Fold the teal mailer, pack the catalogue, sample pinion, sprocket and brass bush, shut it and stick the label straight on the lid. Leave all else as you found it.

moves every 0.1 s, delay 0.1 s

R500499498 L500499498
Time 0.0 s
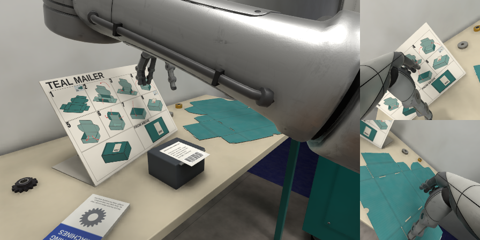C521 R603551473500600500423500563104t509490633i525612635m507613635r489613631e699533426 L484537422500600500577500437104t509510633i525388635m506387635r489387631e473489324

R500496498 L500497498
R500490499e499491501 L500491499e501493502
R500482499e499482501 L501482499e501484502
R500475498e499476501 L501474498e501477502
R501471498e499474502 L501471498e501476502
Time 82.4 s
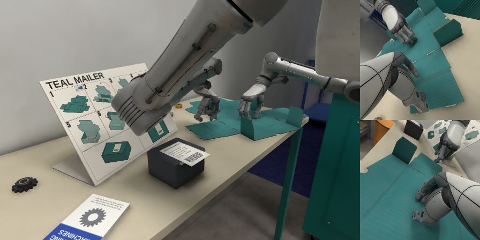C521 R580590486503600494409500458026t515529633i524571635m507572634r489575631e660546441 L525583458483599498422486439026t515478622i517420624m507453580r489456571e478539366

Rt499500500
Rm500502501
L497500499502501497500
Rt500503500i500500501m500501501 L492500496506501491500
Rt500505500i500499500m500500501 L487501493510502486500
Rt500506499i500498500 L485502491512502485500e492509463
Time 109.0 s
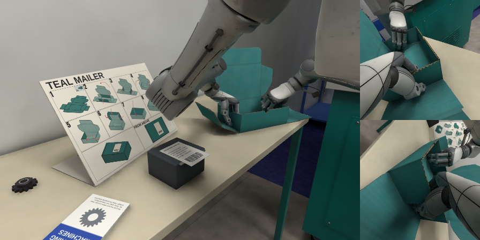C521 R603589500477584549409500458000t518547632i525560635m505558634r489557631e689547420 L551589465511597479410500456000t518455633i525442635m508441637r488448631e494537385

R501510497517503506500t504531483r500495498 Lt501483493i496510496m496509496
R501510497518503507500t504531483 Lt500499500i498500500m499500500
R501507498515503506500t504531483 Lt500500499i498499500m501499500
Rt504531483 Lt500500499i499499500m501499500r500499500
Rt504531483 Li499499500m500499500r500498500
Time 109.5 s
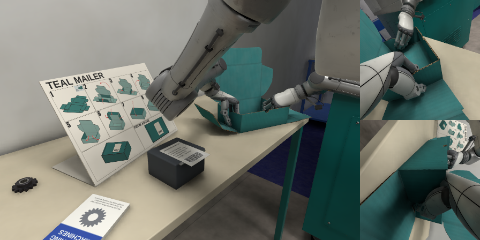C521 R603589499472567569408500462000t518547632i520560635m505559635r488558632e691552406 L551589465511597479410500456000t517457634i526441635m507441637r488448631e494537385

Rt504531483 Lt500500499m501499500r500498500
Rt504531483 Lt499504500i500495499m501494500r500494500
Rt504531483 Lt499508501i500493500m500489500r500490500
Rt504531483 Lt498510502i500494500m500489500r500486500
Rt504531483 Lt498511502i500498500m499491500r500490501
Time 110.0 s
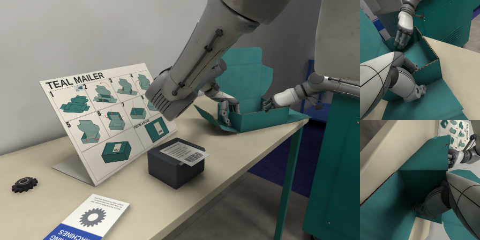C521 R603589499473567569407501463000t518547632i520559635m505559635r488558632e690553406 L551589465511597479410500456005t517458632i525437635m508438635r488443631e494537385

Rt504531483 L501494499t498513502i500497500m499492500r500492501
Rt504531483 L500479499t497515502i500496500m498493500r500494501
Rt504531483 L500464500t498512501i500495500m499498500r500495500
Rt504531483 L500456501501501501500t499505500i500494500m500499500r500494500
Rt504531483 L499455502505502502500t500499499
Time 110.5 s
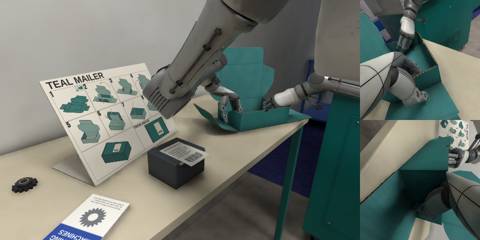C521 R603589499473567569407501463000t518547632i520560635m505559635r488558631e690553406 L551582465510597479410500456032t514475635i525430635m506425635r488429631e492535386

Rt504531483 L497456504511503505500t500499499i500494500m500497500r500494500
Rt504531483 L490460504515503506500e486491498
Rt504531483 L483466503516503506500t500503500i500495500m500495500r500495500e483494492
Rt504531483 L471474500516503504500
Rt504531483 L458484497516503502500t499503500i500497500m500496500r500497500
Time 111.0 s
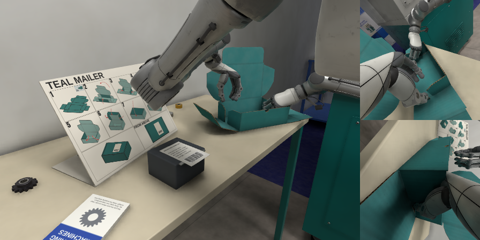C521 R603589499473567569407501463000t518547632i520560635m505559635r488557631e690553406 L547561467502600498408501460037t514476634i525423635m506423635r488422631e484530385

Rt504531483 L449492494516502501500t500503500i500497500r500498500
Rt504531483 L446494493516501501500m500498500r500498500
Rt504531483 L446496492516501501500t500503500i500497500m500498500r500497500
Rt504531483 L447500491516501501500m500498500
Rt504531483 L451511489516501502500
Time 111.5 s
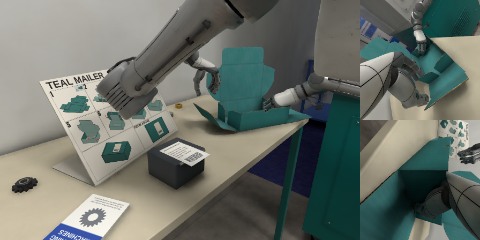C521 R603589499473567569407501463000t518547632i520560635m505559635r488557631e690553406 L522555466499596527407509465046t514480634i525418635m506418635r488418631e470530367

Rt504531483 L459526487516500504500
Rt504531483 L472528489513500505500e501516463
Rt504531483 L487517494
Rt504531483
Rt504531483
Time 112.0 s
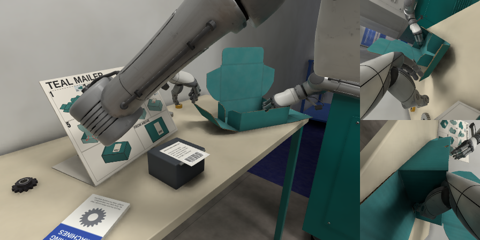C521 R603589499473567569407501463000t518547632i520560635m505559635r488557631e690553406 L504563461495587549406513469048t513481634i525417635m506417635r488416631e466535348

Rt504531483 L502499500
Rt504531483
Rt504531483
Rt504531483 L502499501
Rt504531483
Rt504531483
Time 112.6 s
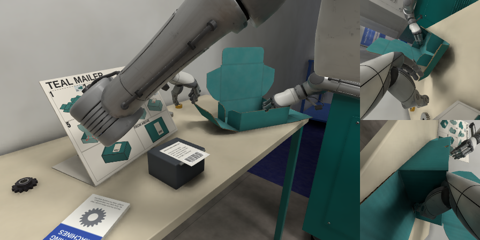C521 R603589499473567569407501463000t518547632i520560635m505559635r488557631e690553406 L504563462495587548406512468048t513481634i525417635m506417635r488416631e466535348

Rt504531483 L502500500
Rt504531483
R501508499t504531483
Rt504531483 L501500500
Rt504531483e498497491 Le503496499
Rt504531483e497492491 Le504493498
Rt504531483e497488491 L501500500e505489498
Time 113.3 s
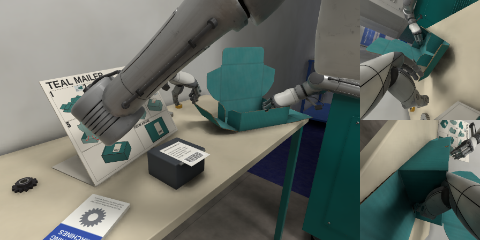C521 R603589499473567569407501463000t518547632i520560635m505559635r488557631e690552406 L504563462495587548406512468048t513481634i525417635m506417635r488416631e467535348

Rt504531483e497486492 Le505489498
Rt504531483e497484493 Le506487498
Rt504531483e497484494 L501500500e506487498
Rt504531483e497485494 Le505488499
Rt504531483e498488495 Le504489499
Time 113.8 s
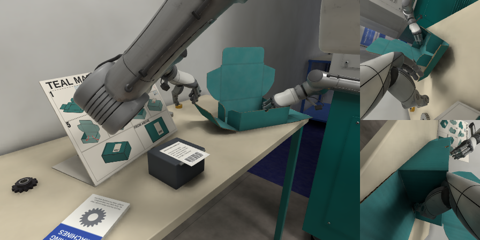C521 R603589499473567569407501463000t518547632i520560635m505559635r488557631e688544405 L504564462495587548406512468048t513481634i525417635m506417635r488416631e469528347

R501507499t504531483e499491495 L501499500e503492500
Rt504531483e500495495 Le502495500
Rt504531483
Rt504531483
Rt504531483
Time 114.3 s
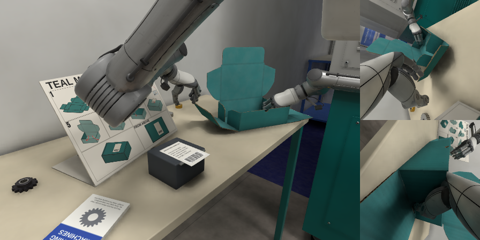C521 R603589499473567569407501463000t518547632i520560635m505559635r488557631e687540405 L504564462495587548406512468048t513481634i525417635m506417635r488416631e471525346

Rt504531483
Rt504530483
Rt504530483 L499509502
Rt504530483 L494529507500502500500
Rt504530483 L497539511500503499500t499503500i500497500m500497500r500497500
Rt503530483 L508529512501503497500t499505500i500495500m500495500r500495500
Rt503530484 L521514511502503496500t500503500i500497500m500497500r500497500
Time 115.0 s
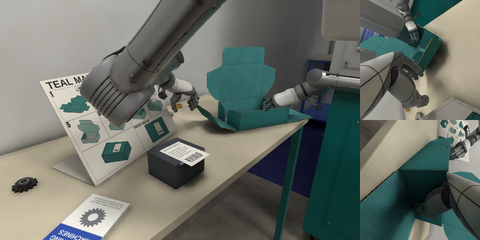C521 R603589499473567569407501463000t518547632i520560635m505559635r488557631e687540405 L503573464497587548405513470049t513482634i525417635m506416635r488416631e472526349

Rt503530484 L527506511502503496500t499504500i500496500m500495500r500496500
Rt503530484 L529498511503504494500t500502500i500498500m500498500r500499500
Rt503530484 L531489511504506490500t499505500i500495500m501494500r500495500
Rt503530484 L533481513505507487500t499505500i499495500m501493500r500495500
Rt503530484 L537482515505508486500m500492500
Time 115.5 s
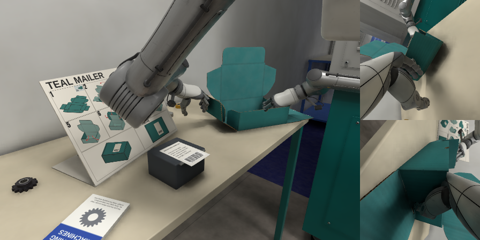C521 R603589499473567569407501463000t518548632i520560635m505559635r488556631e687540405 L516575470510585552406525478061t512487634i525411635m506411635r488410631e478529355

R501507498t503530484 L540485516505507487500m500494500
Rt503530484 L542490516504505490500i500499500m500496500
Rt503530484 L541495515503505492500t500501500m500500501
Rt503530484 L538501514503505492500i501497500m500502500
Rt503530484 L533506513503504493500t500498500i501500500m500503500r500502500
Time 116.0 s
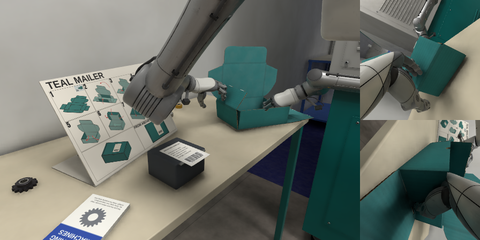C521 R603589499473567569407501463000t518548632i519560635m505558635r488556631e687540405 L536569478533576556411545491070t512492634i524409635m507403635r488406631e487531365

Rt503530483 L527510510501501498500m500505500
Rt503530483 L521512507498498504500t500490500i500507500m500502500r500504500
Rt503530484 L516512505496495510500t502474497i499516499m500506499
Rt503530484 L511511503495493514500t502469495i499519498m500508499r500506500
Rt503530484 L507508502495491515500t503465490i499523496m500513498r500507500
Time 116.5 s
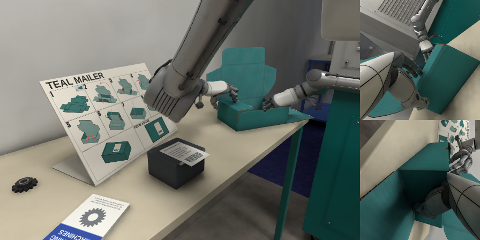C521 R603589500474567570407501464000t518548632i519560635m505558635r488556631e686540404 L549574483533576555411545491055t513482634i524413635m507408635r488410631e495533371

Rt503530484 L505507500495491515500t500484495i500513498m500507499
Rt503529484 L505507499495492514500t499491498i500511499m500508500r500506500
Rt503529484 L505507499496493513500t497502502i500503501m500502501r500507500
Rt503529484 L503509499496494511500t497507502i500498501m500500501r500508500
Rt503529484 L502510500497495509500t497508502i501495501
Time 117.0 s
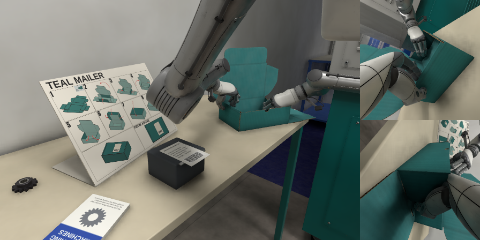C521 R603590499473566570407501463000t518548632i519561635m505558635r488555630e687540404 L550577483505586551405520476023t516465631i524430634m507421634r488419631e498534371

Rt503529484 L499509499497495508500t498502501i501500501m500502501r500506500
Rt503529484 L499507499497495508500t500494499i500507499m500504500r500505500
Rt503529484 L498506499497495508500t501481495i499514497m500508498
Rt503529484 L498505499498496508500t502476492i499516495m500508497
Rt503529484 L497505498498497507500t501481493i499515496m500506498
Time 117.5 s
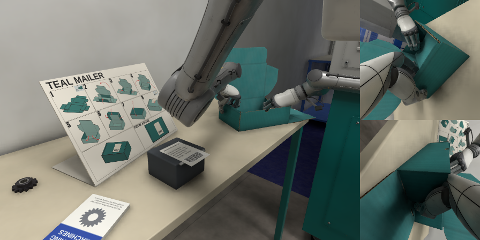C521 R603590500473566570407501463000t518548632i519561635m505558635r488555630e687540404 L550581483489588546406505467023t516465632i525428635m507424635r488428631e503536372

Rt503529484 L496506498498497505500t501482493i498518495m500505499r500502500
Rt503529484 L497506498498497505500t501482493i498519495r500503500
Rt503529484 L497506498499497505500t501482493i498520494m500505499r500503500
Rt503529484 L496507498501498504500t500481493i498520494m500505499r500503500
Rt503529484 L495507497502499504500t501480492i497521493m500506499r500503500
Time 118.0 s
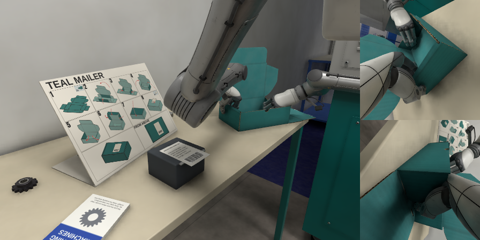C521 R603590500473566570407501463000t518548632i519561635m505558635r488555630e687540404 L549582483479588543408496462011t518458630i525431635m507431633r488431631e506537373

Rt503529484 L495508496502499504500t501479491i497521493m499506499r500503500
Rt503529484 L495509497505500503500t501479491i497522492m499507498r500507498
Rt503529484 L495510496509502502500t501478490i497522492m499508498r501508497
Rt503529484 L494511496511503501500t501477489i497522491
Rt503529484 L495511497512503501500t502474487i498521492m500507498
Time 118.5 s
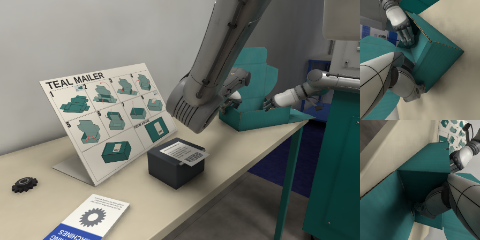C521 R603590500473566570407501463000t518548632i519561635m505558635r488555630e687540404 L548583482475583551408496462004t518455630i524436634m506434633r488434632e507539368

Rt503529484 L495512498510502501500t503473486
Rt503529484 L495512498507501502500t503472485i497522491m500507497
Rt503529484 L495513498505500503500t503472485
Rt503529484 L495515498507499504500t503471484m500508496
Rt503529484 L495517498509499504500t503471484
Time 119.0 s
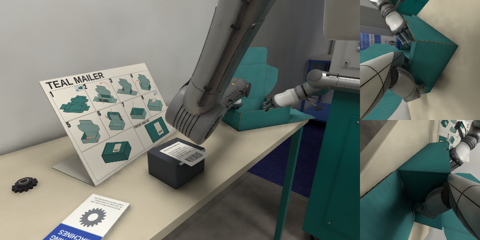C521 R603590499473566570407501463000t518548632i519561635m505558635r488555630e686540405 L548583482476573565406501465003t518454630i527436634m506434634r489434631e508542362

Rt503529484 L495518498508499505500t503471485m500508497
Rt503529484 L495518498507500505500t503473486m500507497
Rt503529484 L495518498506500504500t502474487i495520492m500506498
Rt503529484 L495518498504499503500t502476488i495519493r500505498
Rt503529484 Lt502476489i495518493m500505498
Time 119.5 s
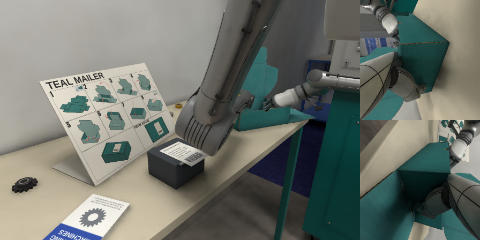C521 R603590499473566570407501463000t518548632i519561635m505558635r488555630e686540405 L548584482473561575406501465003t518455631i527437634m506435633r489435631e513546356

Rt503529484 Lt502478489i496517493
Rt503529484 Lt502478490i497516494m500504499r500504499
Rt503529484 L493516499t502479490r500503499
Rt503529484 Lt502479491i497515494m500503499
Rt503529484 L493514499500500501500t501480491
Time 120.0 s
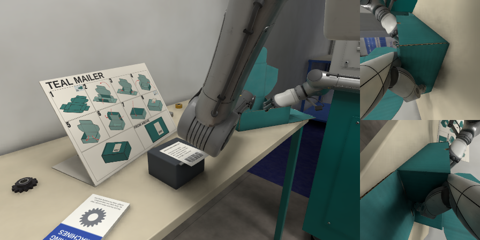C521 R603590499473566570407501463000t518548632i519561635m505558635r488555630e686540405 L548585482472562574407501464004t518456631i525437634m506435634r489435631e513546356

Rt503529484 L493511500496500500500t501481491
Rt503529484 L493508501493500498500t501480491
Rt503529484 L493505501491500497500t502479490i499516494
Rt503529484 L493504501493500498500t503471485i498521491m500506497r500504499
Rt503529484 Lt503470483i498522490m500507497
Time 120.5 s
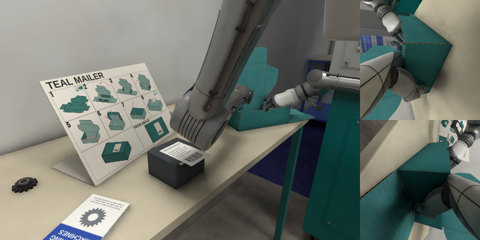C521 R603590499473566570407501463000t518548632i519561635m505558635r488555630e686540404 L548585482475569568406501465004t518456631i523437634m506435633r489435631e509544360

Rt503529484 Lt504468483i498525490m500509497
Rt503529484 Lt504468483i500525489r500505498
Rt503529484 L494507500502499501500t503469483
Rt503529484 L494510499505499503500t503471484i499524489m500508497
Rt503529484 L494512499507498504500t502474487i500522491m500507498r500504499
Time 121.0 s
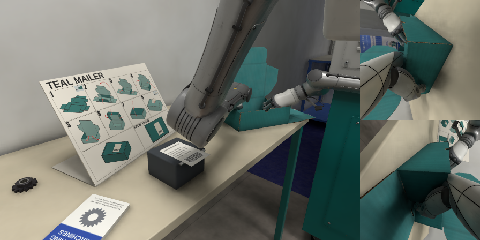C521 R603590499473566570407501463000t518548632i519561635m505558635r488555630e686540404 L548585482476569568406501465003t518455631i521436635m506435633r489435631e508543360

Rt503529484 L494513499507498504500t502475488i500520492m500506498r500503499
Rt503529484 L494514499506499503500t502479490i500518493m500505498
Rt503529484 L494515499506499503500t501482492i501516494m500504498
Rt503529484 L494515499505500503500t501484494i500514495m499503499r500502499
Rt503529484 L493515499504500503500t501486495i499513496
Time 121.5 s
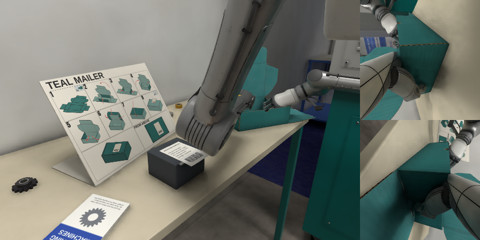C521 R603590499473566570407501463000t518548632i519561635m505558635r488555630e686540405 L548585482472562573407501464004t518456632i525437635m507435634r489435631e513546356

Rt503529484 L493515499t501486495
Rt503529484 Lt501486495i499512496
Rt503529484 Lt501487495m500502499
Rt503529484 Lt501487495r500501500
Rt503529484 L493515499506500503500t501487495
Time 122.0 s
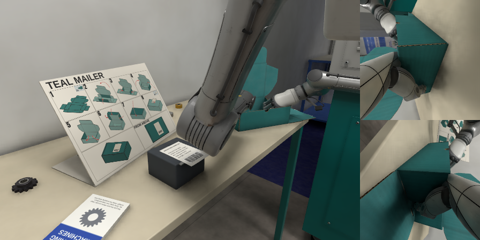C521 R603590499473566570407501463000t518548632i519561635m505558635r488555630e686540405 L549585482472562573407501464005t517457632i525437635m506435634r489435631e513546356

Rt503529484 L493515499507500504500t501487495
Rt503529484 Lt501486495r500502499
Rt503529484 L493516499t501486495
Rt503529484 Lt501486494m500503499
Rt503529484 Lt501486494
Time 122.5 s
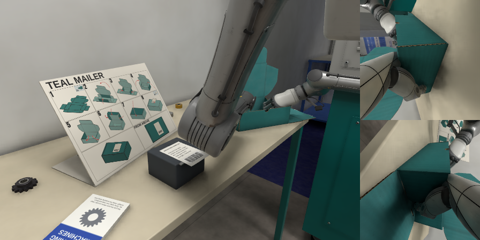C521 R603590499473566570407501463000t518548632i519561635m505558635r488555630e686540405 L549585482472562573407501464005t517457632i525437635m506435634r489435631e514546356

Rt503525487i502478490m500492496 Lt501486494
R500505498t501511495i501491497m500497498r500499500 Lt501485494
R500504498t500499500i500501500m500501500r500501500 Lt501484494i498513495
R500503498 Lt501483494i497514495m500504499
R500502498 Lt501483494
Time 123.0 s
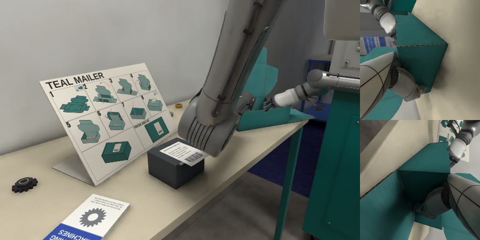C521 R604590499473566570407501463000t518546632i519563636m505560635r488556631e686540405 L549585482472562573407501464005t517457632i525437635m506435634r489435631e514546356

R500501498 Lt501484494
R500499498t500500499i499501500m500501500r500501500 Lt501485494i499513496m500503499
R504487495498500500500t499496500i499505500m500506500r500505500 Lt501486495i499512496
R510472491491503498500t499496501i502503500m501503500 Lt501487495i499511496m500502499r500501500
R511463490486506497500t499492501i502504500m501505500r500508500e509495501 Lt501488496
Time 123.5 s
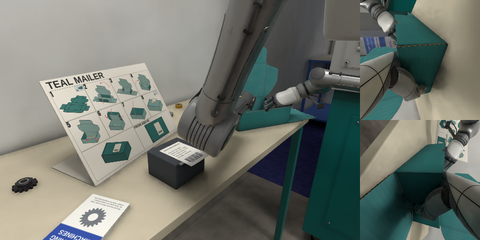C521 R605586498474568568407501464004t518544632i519566636m505563635r488559631e688540404 L549585482472562573407500464005t517457632i525437636m506436634r489435630e513546356

R507463492484508498500t499494501i503501500m501502500 Lt501487495
R502467495484510500500t499492501i502504500m500505500r500508501 L494512500502501501500t502479491i497515494m500504498r500502499
R499471498484511502500t499496501i503501500m500502500r500503501 L494509502497501500500t502477490i497517493m500505498r500503499
R497473498484512503500t499494501i503504500m500504500r500505500 L496505504494502498500t502476489
R497474498484512503500t499493501i502507500m501506500r500506500 L497502505491502497500t502476489i498518493m500505498r500502500
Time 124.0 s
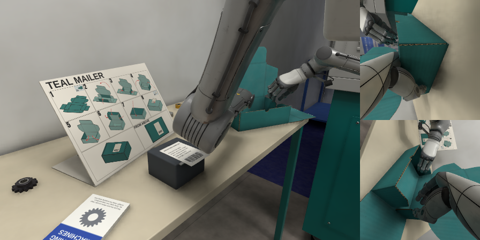C521 R608570494484585550402493480018t516534634i523569636m506568635r488569631e690538406 L549586482473566570406500465004t517457632i524438635m506436634r489436630e511545358

R498482498489508502500t499491500i501509500m501509500r500509500 L498499506488502496500t502476489
R499492499i500506500 L499497504487501496500t502476489e488486522
Ri500502500 L494497494491498497500t502476489r500503499e493494506
L487498482496495498500t502477490i498517493m500504499e496504484
L480500473499493499500t502477490
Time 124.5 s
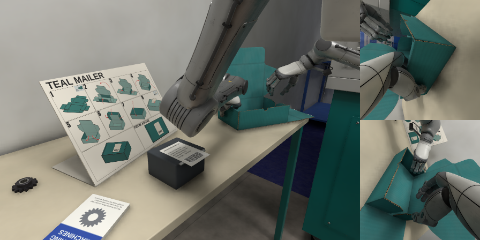C521 R608564494486591540401489491036t514525634i525577636m507577635r488578631e689537409 L547585482478579558406499465004t517457633i524438636m506437633r489436631e504540366

L478500471500492500500t502476489i498518493
L479500472500491500500t502476489i499518492m500505498
L479501474500491500500t502476489
L480501474500491500500t502476489
L480501473500492500500t502475489
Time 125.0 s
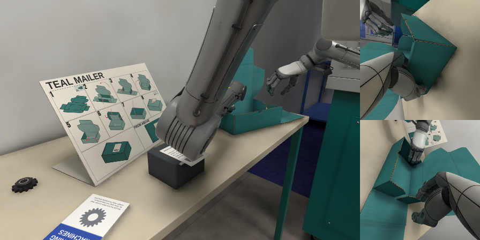C521 R608564493486590540401489490036t514525634i525577636m507577635r488578631e689537409 L536585469470579554412500452004t517458633i526438635m507437633r489436631e503545350

L479500472500491500500t503475489i496517493
L479500472500491500500t503475489
L479501472499491500500t503475489
L480501472499491501500t503475488
L480500472500491500500t503475488
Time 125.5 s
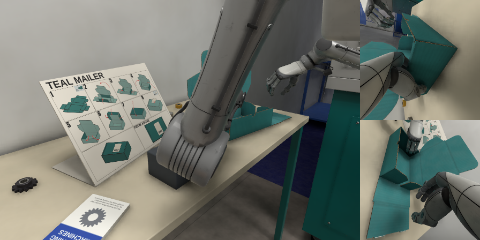C521 R608564493486590540401489490036t514525634i525577636m507577635r488578631e689537409 L526585455463579549421500439004t517458633i525438636m507437633r489436631e505548334

L481500472500491500500t503475488
L481500472500491500500t503475488i497518492e512503472
L482500473500491500500t503475488
L487500481500494500500t503475488
L494501491499497501500t503475488
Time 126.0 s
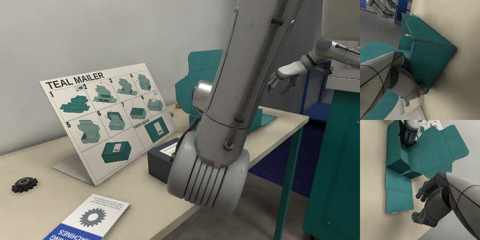C521 R608564493486590540401489490036t514525634i525577636m507577635r488578631e689537409 L517585441456579543431501428004t517457633i525438635m507437633r489436631e509549318

Lt503477490i497517493m499504499
Lt502484494i497513495m499502500r500502499
Lt503482493i497514495
Lt503482492
L499500499t503483493i498513495r500501500
